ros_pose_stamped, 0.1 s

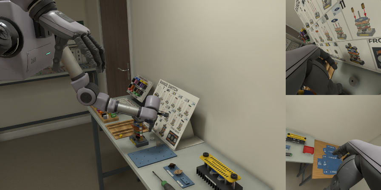R 325 -310 599, 0 0 -100, 100 0 0, 96, tips 15 -12 123, 26 105 124, 5 106 125, -16 106 122, -40 102 103. L 443 415 73, -23 8 -97, -8 -99 -6, 21, tips 15 -21 124, 23 -71 126, 5 -43 74, -11 -40 66, -27 -38 59. Base. Camera 550 -956 752, -10 94 -33, 100 9 -4
right_pose: {position: {x: 0.3250, y: -0.3105, z: 0.5988}, orientation: {x: 0.707, y: 0.707, z: 0.000, w: 0.001}}
right_gripper: {position: 0.0960}
right_thumb: {thumb_x: 0.0150, thumb_y: -0.0120, thumb_z: 0.1231}
right_index: {index_x: 0.0259, index_y: 0.1054, index_z: 0.1244}
right_middle: {middle_x: 0.0050, middle_y: 0.1063, middle_z: 0.1253}
right_ring: {ring_x: -0.0161, ring_y: 0.1062, ring_z: 0.1217}
right_little: {little_x: -0.0397, little_y: 0.1020, little_z: 0.1032}
left_pose: {position: {x: 0.4433, y: 0.4147, z: 0.0731}, orientation: {x: -0.992, y: 0.037, z: 0.119, w: 0.036}}
left_gripper: {position: 0.0213}
left_thumb: {thumb_x: 0.0152, thumb_y: -0.0211, thumb_z: 0.1242}
left_index: {index_x: 0.0227, index_y: -0.0715, index_z: 0.1256}
left_middle: {middle_x: 0.0050, middle_y: -0.0432, middle_z: 0.0738}
left_ring: {ring_x: -0.0113, ring_y: -0.0403, ring_z: 0.0662}
left_little: {little_x: -0.0271, little_y: -0.0380, little_z: 0.0592}
base: {forward: 0.0000, left: 0.0000, turn_left: 0.000}

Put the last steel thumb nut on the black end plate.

right_pose: {position: {x: 0.3251, y: -0.3105, z: 0.5987}, orientation: {x: 0.707, y: 0.707, z: 0.000, w: 0.000}}
left_pose: {position: {x: 0.4453, y: 0.4127, z: 0.0502}, orientation: {x: -0.991, y: 0.006, z: 0.129, w: 0.034}}
left_thumb: {thumb_x: 0.0151, thumb_y: -0.0212, thumb_z: 0.1242}
left_index: {index_x: 0.0225, index_y: -0.0709, index_z: 0.1255}
left_ring: {ring_x: -0.0114, ring_y: -0.0403, ring_z: 0.0663}
left_little: {little_x: -0.0274, little_y: -0.0380, little_z: 0.0593}
